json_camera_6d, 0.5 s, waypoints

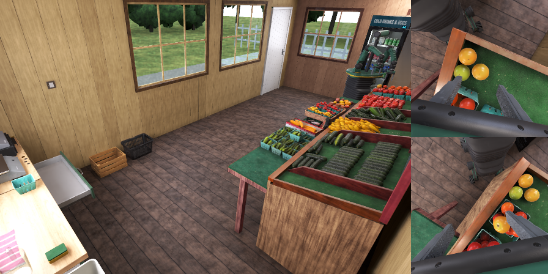R 2702 -1007 3750, -1 87 49, 100 -2 7, 110. L 2961 -926 3824, -7 92 38, 81 27 -51, 75. Base. Camera 2095, 1 -87 -49
{"right": {"position": [2.702, -1.007, 3.750], "rotation": [-0.070, -0.494, 0.867, 0.997, -0.022, 0.068], "gripper": 0.110}, "left": {"position": [2.961, -0.926, 3.824], "rotation": [0.578, -0.274, 0.769, 0.813, 0.272, -0.514], "gripper": 0.075}, "base": [0.000, 0.000, 0.000]}

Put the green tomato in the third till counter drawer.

{"right": {"position": [2.702, -1.007, 3.750], "rotation": [-0.070, -0.493, 0.867, 0.997, -0.022, 0.068], "gripper": 0.110}, "left": {"position": [2.895, -0.844, 3.880], "rotation": [0.893, 0.000, 0.450, 0.420, 0.359, -0.834], "gripper": 0.075}, "base": [0.000, 0.000, 0.000]}
